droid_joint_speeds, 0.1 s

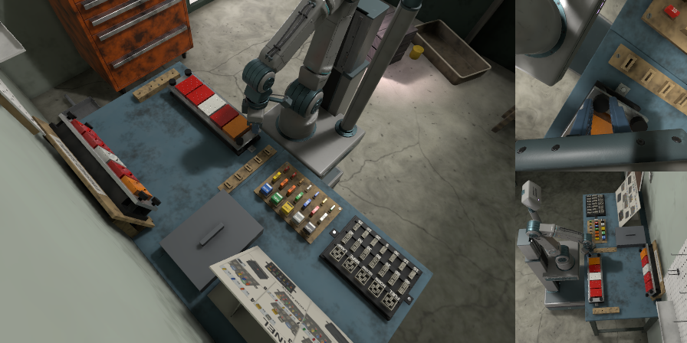R joints -5 -22 -9 141 -4 61 51, 274 -23 78, -1 0 -100, 78 62 -1, 23. Torso joints 365. Base. Camera 713 376 873, -36 -30 -88, -71 70 5

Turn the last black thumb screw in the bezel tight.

[0.57, 0.01, 0.44, 0.00, 0.18, -0.02, 1.96, 0.90, 0.000, 0.000, 0.000, 0.00]
